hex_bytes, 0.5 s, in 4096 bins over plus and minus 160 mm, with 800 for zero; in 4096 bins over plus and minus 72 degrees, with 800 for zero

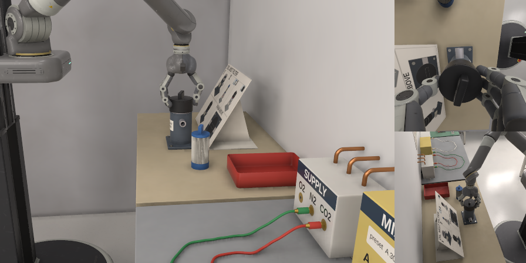R -55 334 1456, 0 100 0, -100 0 -4, 81, tips 0 -52 176, 30 43 178, 0 52 178, -30 42 178. Base. Camera 508, 1 30 95, 100 -2 0

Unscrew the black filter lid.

8057F97FB7FC7FE57A6F980062E8588008E78228009488288008E0823800800800
